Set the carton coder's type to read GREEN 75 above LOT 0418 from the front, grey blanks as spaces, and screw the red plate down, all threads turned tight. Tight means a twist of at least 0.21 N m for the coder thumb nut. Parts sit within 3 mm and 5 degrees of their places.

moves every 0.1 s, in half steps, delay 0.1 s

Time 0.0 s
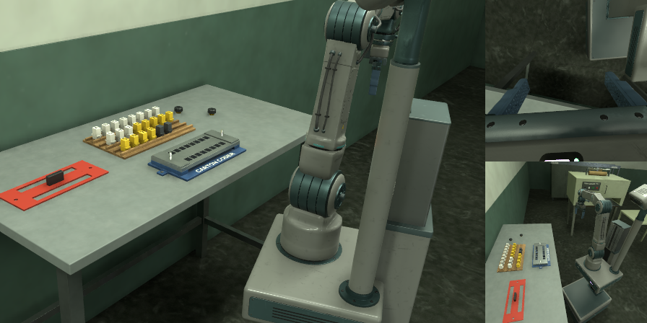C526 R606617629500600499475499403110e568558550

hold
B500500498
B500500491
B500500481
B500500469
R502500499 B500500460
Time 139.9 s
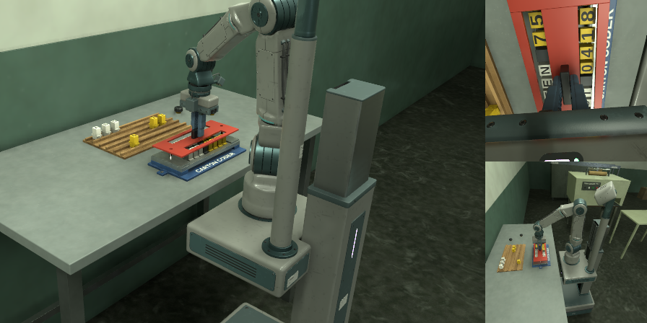C526 R481663630500600500584500445012e528557572

R502504499500504500500
R502506499
R500508500
R500510500
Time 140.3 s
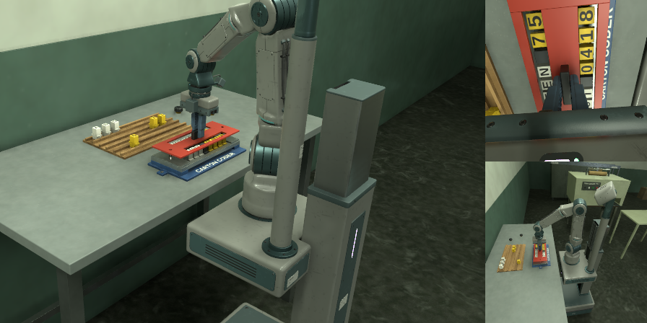C526 R482664630500600500582500443012e528557573

R500510500
R500510500
R500508500
R500508500
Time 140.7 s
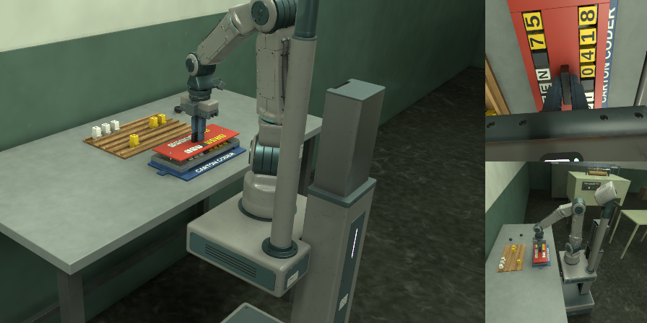C526 R482667630500600500582500443012e528557575

R500510500
R500510500
R500510500
R500508500
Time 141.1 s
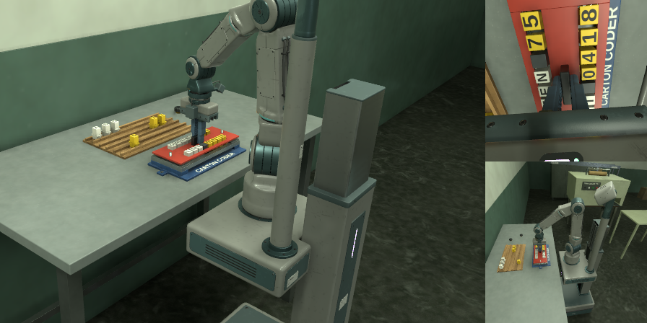C526 R482669630500600500582500443012e528557578

R500506500
hold
hold
R500502500500502500510
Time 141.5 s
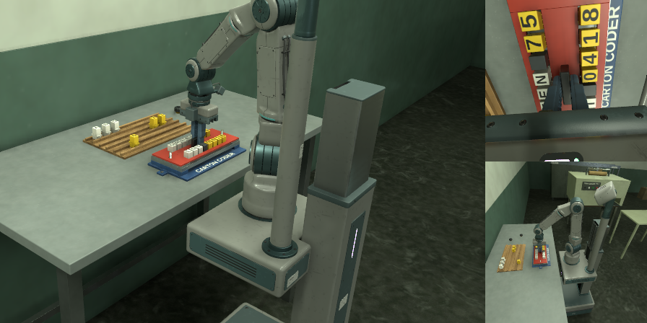C526 R482671630500600500582500443012e529557580

R500502500500502500506
hold
hold
hold
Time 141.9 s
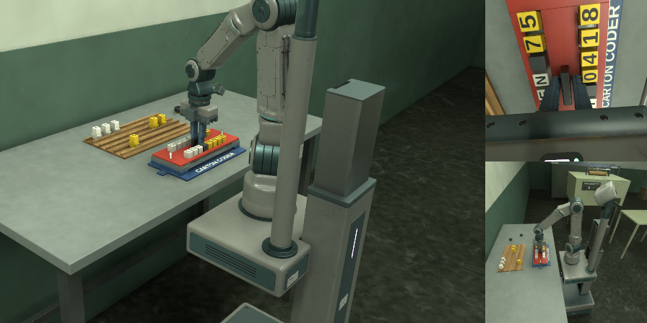C526 R482671630500600500582500443018e529557580

hold
R500476500
R502452506500500500533
R502448539
R505462577500498500500
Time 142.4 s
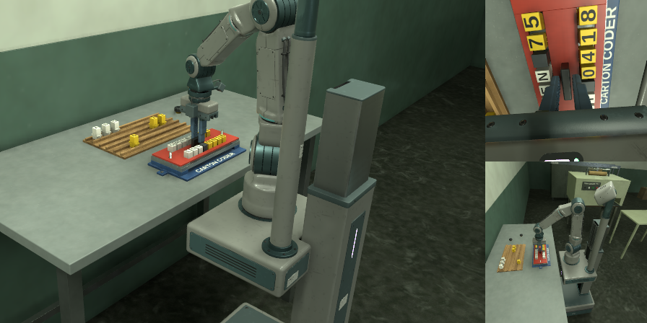C526 R482666630500600500582500443029e528557575

R507482608500498500500
R507494614500496500500
R507500616500494500500e525514620
R508502620500492500500e526522615
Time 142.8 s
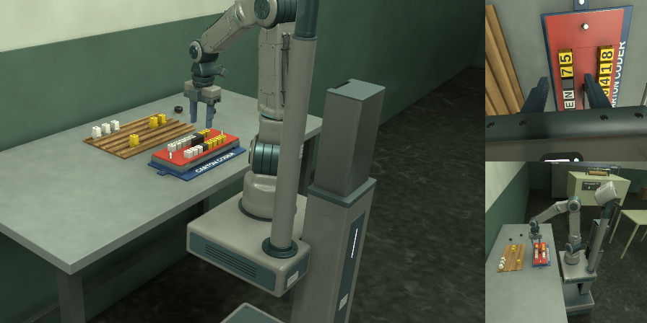C526 R483661648500600500583500444051e531557590

R508500618502492499500e524528607
R505500616502492499500
R505500616502492499500
R507502616501492502500
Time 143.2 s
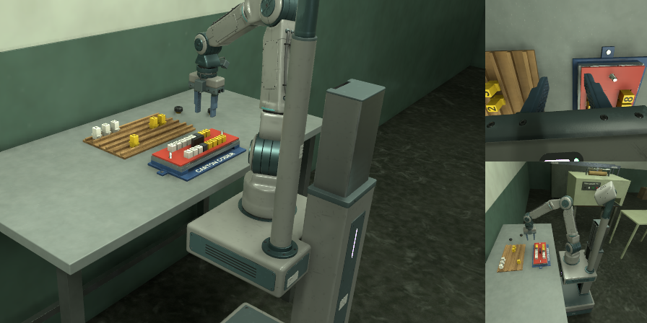C526 R484661673500600500586500449051e535563613

R507502616502492501500
R507500616502492499500
R505500616502492499500
R505502616500492500500
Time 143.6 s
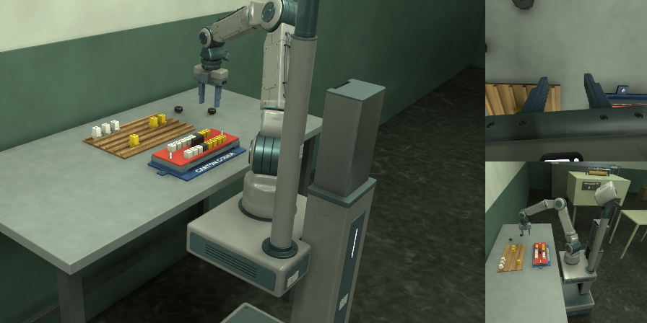C526 R485661696500600500589500454051e537572632

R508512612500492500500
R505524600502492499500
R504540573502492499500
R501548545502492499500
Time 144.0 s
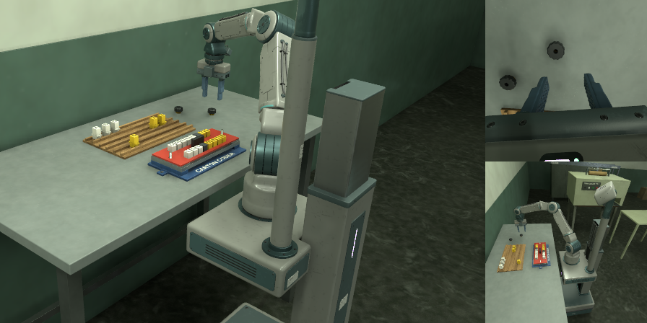C526 R486663719500600499591500459051e534586648

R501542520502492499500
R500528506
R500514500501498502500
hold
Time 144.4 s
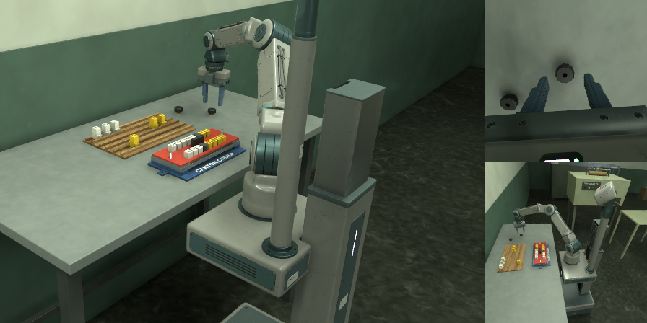C526 R487672725500600500593500463051e533592653

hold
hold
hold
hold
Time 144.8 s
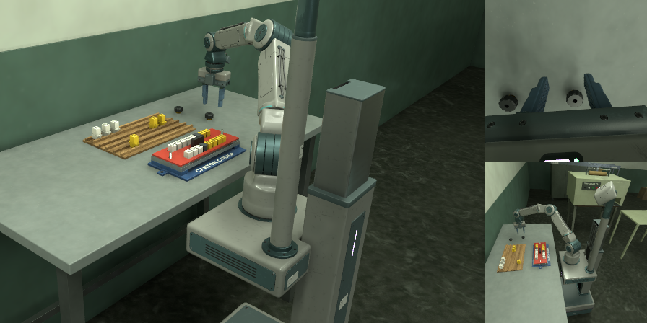C526 R487672725500600500593500463051e534592654

R499488490
R496478478
R494476460
R491488449
R491504451
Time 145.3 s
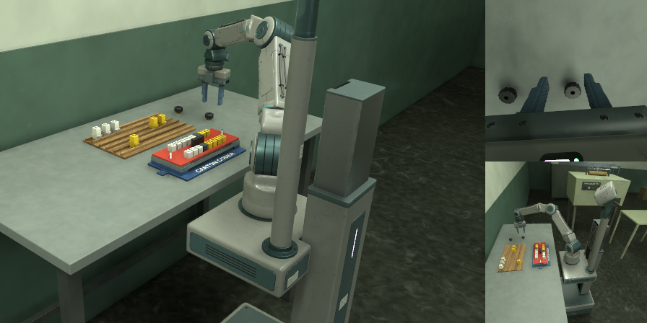C526 R486669721500600500593500463051e534588650

R494518460
R496522478
R497516488
R499506496
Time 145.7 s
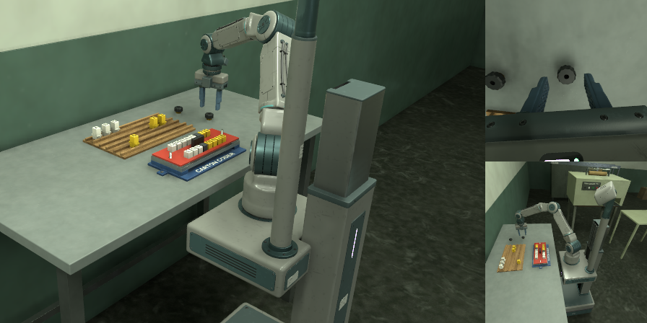C526 R485672713500600500593500464051e535584646

hold
hold
R500522500500496500495e505510511
R499542498499492498500e505516517
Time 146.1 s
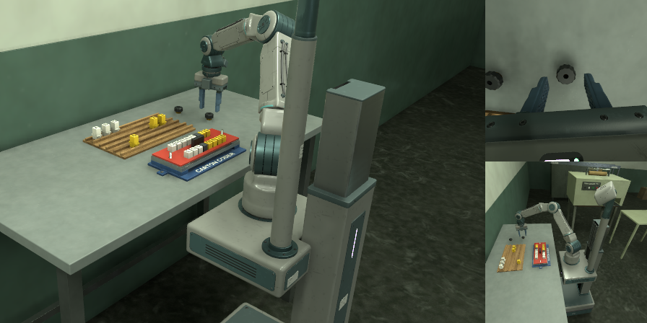C526 R485672712500600500593500463051e535584646

R500546500499490498500
R500530500500490500500
R500516500
hold
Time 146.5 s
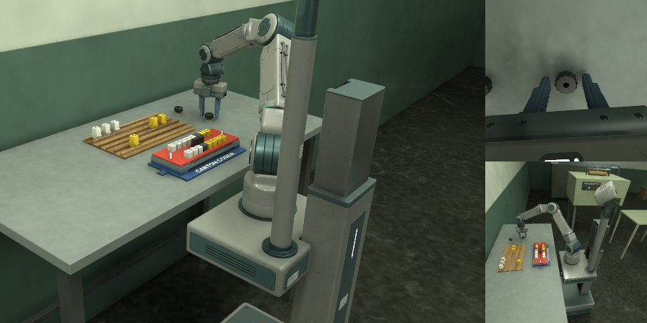C526 R484680712500600500595500469046e536587649

hold
R499498498502500499479
hold
hold
